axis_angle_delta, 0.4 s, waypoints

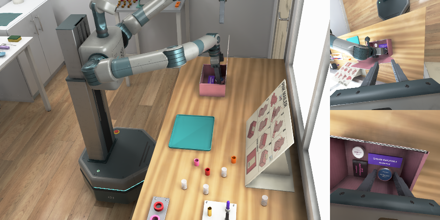R 694 95 22, 17 0 -99, -1 100 0, 62. L 690 254 316, 0 -47 -88, -1 88 -47, 46. Base. Camera 787 -1622 1104, -20 77 -60, 98 19 -8

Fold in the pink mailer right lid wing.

right position: -1.2 -1.5 10.6; rotation: 0.51 0.21 -0.84 0.6
left position: 1.1 -1.3 -0.8; rotation: -0.31 0.69 0.65 25.7
base: 0.0 0.0 0.0
